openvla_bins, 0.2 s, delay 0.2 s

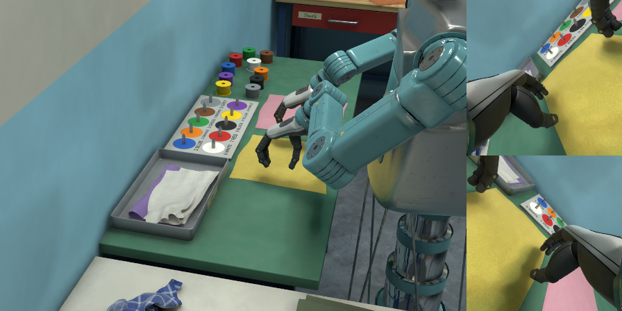R 170 -73 1885, -2 85 53, -96 -16 22, 47, tips 15 16 125, 21 78 125, 4 78 125. L 117 17 1724, -4 89 46, 96 16 -22, 47, tips 15 -16 124, 21 -78 125, 4 -78 125. Base. Camera 917, 2 -87 -49

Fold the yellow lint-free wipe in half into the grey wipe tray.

128 135 133 128 128 128 125 128 128 128 128 128 128 128 128 128 128 136 133 128 128 128 125 128 128 128 128 128 128 128 128 128 128 128 128
